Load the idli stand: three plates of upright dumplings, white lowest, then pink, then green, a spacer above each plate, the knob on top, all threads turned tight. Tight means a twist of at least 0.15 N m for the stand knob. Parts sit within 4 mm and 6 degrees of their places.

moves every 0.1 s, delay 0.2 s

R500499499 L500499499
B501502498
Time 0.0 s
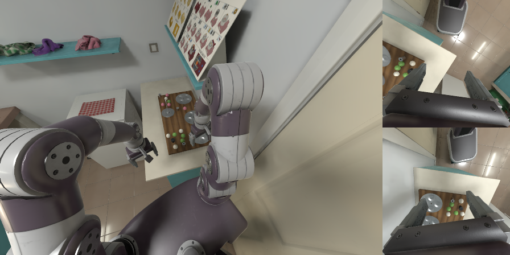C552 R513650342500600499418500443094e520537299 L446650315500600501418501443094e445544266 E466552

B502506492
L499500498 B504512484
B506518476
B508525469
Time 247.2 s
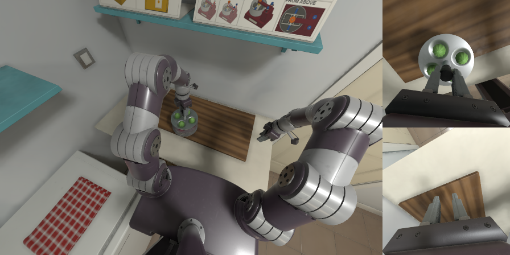C558 R599664334484598513439500420030e583556287 L491647368500600500539500408030e476548315 E518557

L499500499500554500500
L499500499500554500500
L500500499499553500500
L500500499499553500500
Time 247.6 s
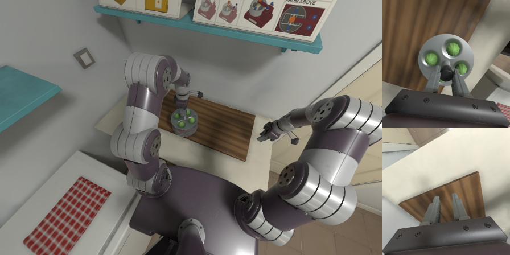C558 R599664334483598513439500420030e583556287 L491647368500600500463501407030e476548315 E518557

L500500500499554500500
L500500500499554500500
L500500500500554500500
L500500500500554500500
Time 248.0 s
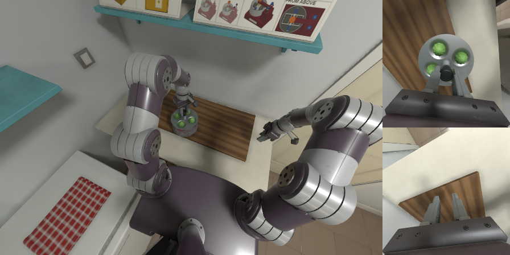C558 R599664334484598513439500420030e583556287 L491647368500600500408500460030e476548315 E518557

L500500500500553500500
L500501500500553500500
L500501500500554500500
L500501500500554500500
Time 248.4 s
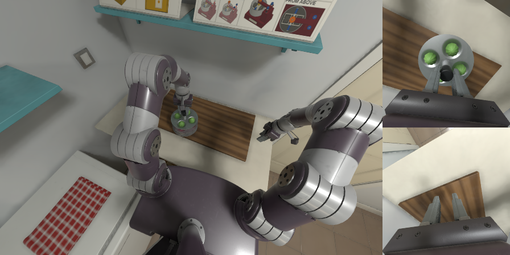C558 R599664334484598513439500420030e583556287 L491648368500600500407500535030e476548315 E518557

L500501500499554500500
L500501500499553500500
L500501500500553500500
L501501499500554499500
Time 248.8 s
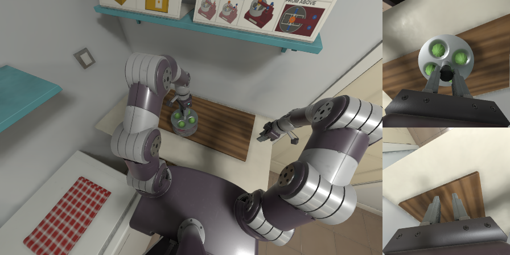C558 R599664334483598513439500420030e583556287 L491648368500600500458500591030e476549315 E518557

L501501499499554499500
L501501499499553499500
L501501499499554500500
L500501499499553500500
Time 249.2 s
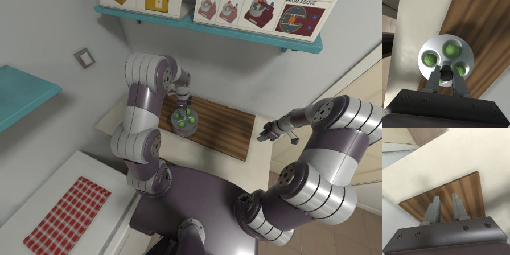C558 R599664334484598513439500420030e583556287 L491648368500600501534499594030e476548315 E518557

L500501499499553500500
L500501499499553500500
L500501499499552500500
L500501499499544500500
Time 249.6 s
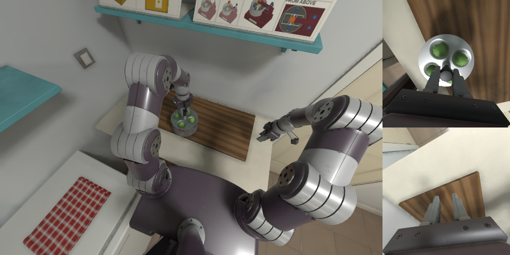C558 R599664334484598513439500420030e583556287 L491648368501600501590499544030e476548315 E518557

L500501499500533500500
L500501499500518500500
hold
L500501499500501500500
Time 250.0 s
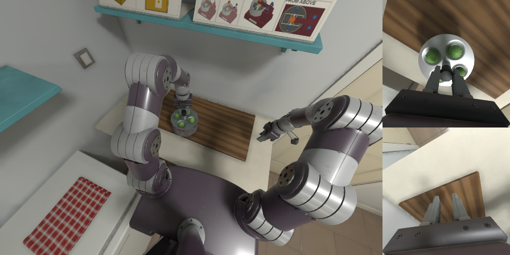C558 R599664334484598513439500420030e583556287 L491648368500600500600500496030e476549315 E518557

hold
hold
L500501499500499500510
L500501499500499500507
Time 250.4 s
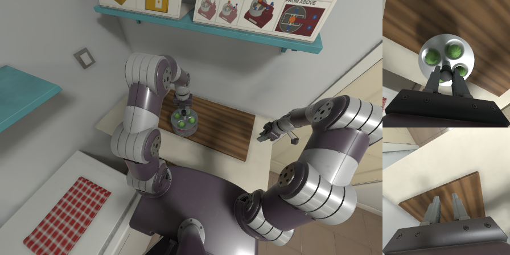C558 R599664334484598513439500420030e583556287 L491648368500600500600500494030e476549315 E518557

hold
hold
L499499498500498500500
L499499498500489500500
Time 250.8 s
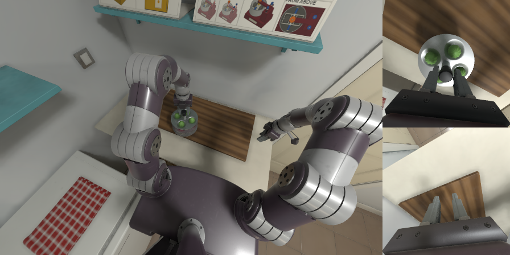C558 R599664334483598513439500420030e583556287 L491648368500600500600500495037e476549315 E518557

L499499499500477500500
L500499500500464500500
L500499500500454500500
L500499499500449501500
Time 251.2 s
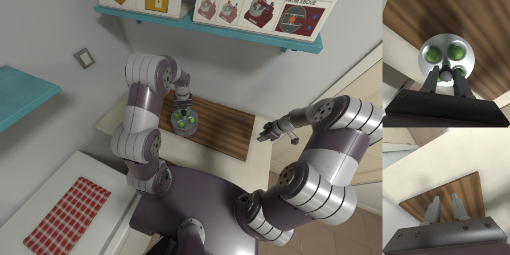C558 R599664334483598513439500420030e583556287 L491648368501600500597500526037e476549315 E518557

L499499498500449501500
L499499499501448500500
L499499499501449500500
L499499499500449500500
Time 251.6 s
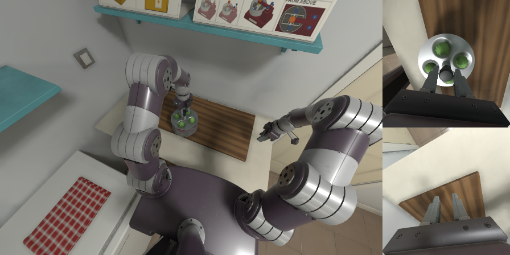C558 R599664334483598513439500420030e583556287 L491648368500600500554500584037e476549315 E518557

L500500499500449500500
L500500499500449500500
L500499499500449500500
L499499499500448500500
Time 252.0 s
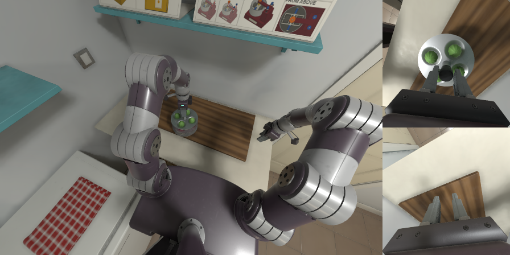C558 R599664334483598513439500420030e583556287 L491648368500600500483500599037e476549315 E518557

L499499499500449500500
L499499499500448500500
L500499499500450500500
L500499499500459500500
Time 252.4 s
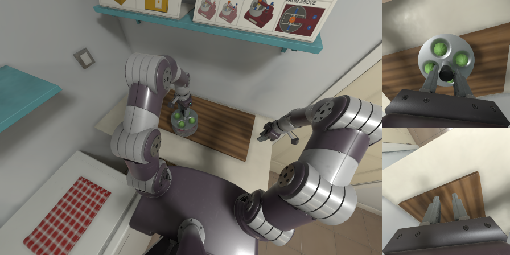C558 R599664334483598513439500420030e583556287 L491648368500600500420500560037e476549315 E518557

L499499499500469500500
L499499499500482500500
hold
hold
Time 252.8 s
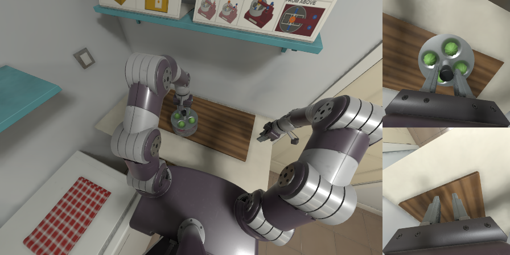C558 R599664334483598513439500420030e583556287 L491648368500600500402500517037e476549315 E518557

L500499499500501500463
hold
hold
hold
